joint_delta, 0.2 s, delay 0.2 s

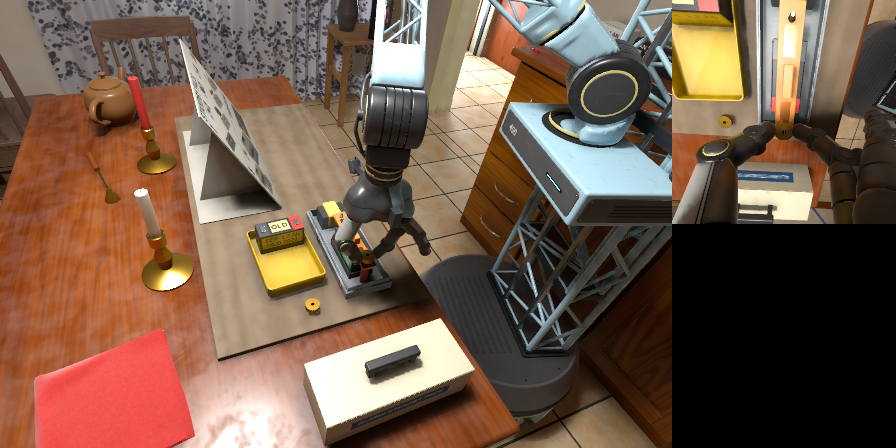R joints 26 55 69 122 -67 56 -115, 548 240 105, 1 0 -100, -95 -31 -1, 20, tips 0 -23 176, 30 109 169, 0 21 178, -30 108 169. Torso joints 469. Camera 681 741 648, -10 -72 -68, -100 7 7

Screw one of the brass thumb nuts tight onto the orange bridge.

R472446445501550441883486t500512495i500493504m500481492r500490505
